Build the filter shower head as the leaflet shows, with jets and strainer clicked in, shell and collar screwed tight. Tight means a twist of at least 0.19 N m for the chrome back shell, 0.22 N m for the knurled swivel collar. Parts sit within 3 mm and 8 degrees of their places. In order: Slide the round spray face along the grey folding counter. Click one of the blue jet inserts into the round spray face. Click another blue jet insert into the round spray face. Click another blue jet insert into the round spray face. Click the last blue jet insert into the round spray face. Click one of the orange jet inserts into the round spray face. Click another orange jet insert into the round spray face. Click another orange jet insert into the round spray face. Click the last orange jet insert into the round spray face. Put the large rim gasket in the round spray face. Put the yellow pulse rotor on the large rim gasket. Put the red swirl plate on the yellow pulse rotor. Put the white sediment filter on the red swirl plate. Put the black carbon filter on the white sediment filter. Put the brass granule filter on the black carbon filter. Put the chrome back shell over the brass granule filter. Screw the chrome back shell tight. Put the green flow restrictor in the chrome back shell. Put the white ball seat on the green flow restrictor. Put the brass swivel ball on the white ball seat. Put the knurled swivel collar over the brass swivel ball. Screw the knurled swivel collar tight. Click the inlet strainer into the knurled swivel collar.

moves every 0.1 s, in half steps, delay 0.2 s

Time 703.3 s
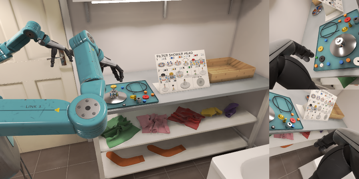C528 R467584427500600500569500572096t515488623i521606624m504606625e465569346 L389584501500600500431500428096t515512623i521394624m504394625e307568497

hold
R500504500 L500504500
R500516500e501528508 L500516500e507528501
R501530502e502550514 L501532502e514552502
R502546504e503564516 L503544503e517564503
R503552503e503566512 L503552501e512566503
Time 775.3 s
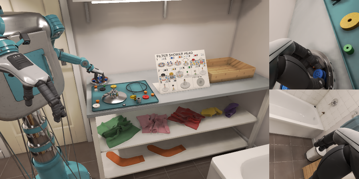C528 R439560344500600500588500452096t515488623i521606624m504606625e366558336 L420662596501600501416501446013t514469624i524439625m506441623e347578550

hold
hold
L499508498
L500500500t503480493i498509497m500506498
L502498499t501493498i499503499m500502499
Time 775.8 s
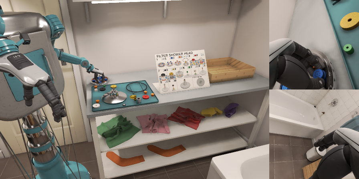C528 R439560344500600500588500452096t515488623i521606624m504606625e366558336 L420662596501600501416501446013t514469624i524440625m506441622e347578550

Lt500501500i500500499m500500499
Lt500501500i500499500m500499500
Lt500502500i500499500m500499500
Lt500502500i500498500m500498500
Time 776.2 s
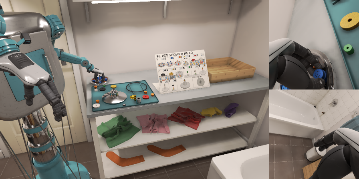C528 R439560345500600500588500452096t515488623i521606624m504606625e366558336 L420662596500600500416500446016t514470624i525438625m506440623e347578550

L500500500t500502500i500498500m500497500
hold
L500498500
L500488500t501501500i500499500m500499501
L498478501i499498500m500498501
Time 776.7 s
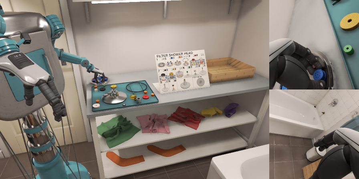C528 R439560344500600500588500452096t515488623i521606624m504606625e366558336 L420662596500600500416500446021t514473624i525436625m506437623e347578550

L491474495m500498501
L484478490m501498501
L482492489
L488504492m500499501
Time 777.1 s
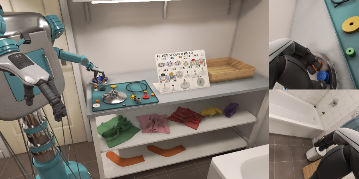C528 R439560345500600500588500452096t515488623i521606624m504606625e366558336 L420659596500600500416500446024t515473624i524434625m506435624e345576550

L494514496
L497520497
L498522496
L498524496
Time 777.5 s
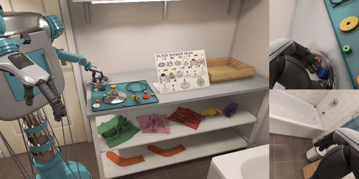C528 R439560344500600500588500452096t515488623i521606624m504606625e366558336 L417657594500600500416500446025t515473624i524434625m506434625e343575548

L498524496t501499500m501499500
L498524496m501499501
Lt501500501
Li500500501m500498501
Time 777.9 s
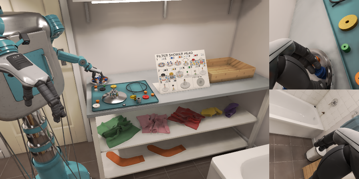C528 R439560344500600500588500452096t515488623i521606624m504606625e366558336 L417659594500600500416500446025t514473624i524433625m506434625e343576549

hold
L498510496
L500482496t502500501
L523458488t502503501i500499500m500497501
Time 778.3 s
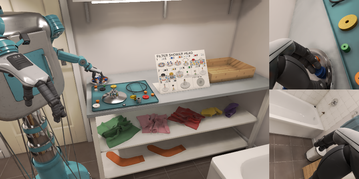C528 R439560344500600500588500452096t515488623i521606624m504606625e366558336 L417659594500600500416500446025t514473624i524433626m507434625e343576549

L559444471501502497500m500498500
L590454455t500501500m500499500
L607470450500504500500m500501499
L612482447
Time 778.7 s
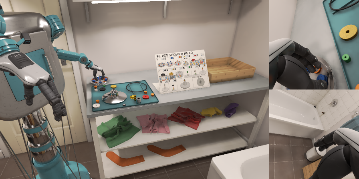C528 R439560344500600500588500452096t515488623i521606624m504606625e366558336 L422652591500600500415500447028t516474625i524432626m506431626e343576548

L613488445500504500500
L611492445500504500500
L611496445500506500500
L611498445500506500500
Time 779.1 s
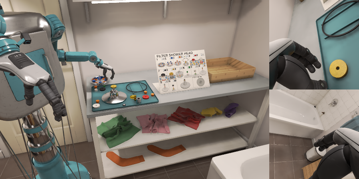C528 R439560345500600500588500452096t515488623i521606624m504606625e366558336 L445647580500600500414500449028t516474625i524432626m506432625e356587548

L611500445500506500500
L611502445
L611504445502504499500
L611506445501506497500
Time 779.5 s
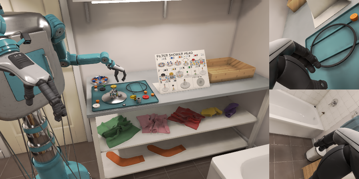C528 R439560345500600500588500452096t515488623i521606624m504606625e366558336 L469647568500600500412500452028t516474625i524432626m506432625e376594548

L611508445499506498500
L610510446500504500500
L606514448500504500500
L591520455
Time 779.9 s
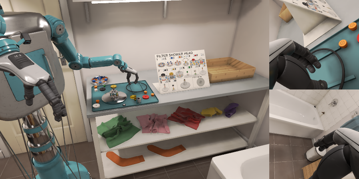C528 R439560345500600500588500452096t515488623i521606624m504606625e366558336 L493648556500600500411500455028t516474625i524432626m506432625e398598543

L566524466
L538520478
L516510491
hold
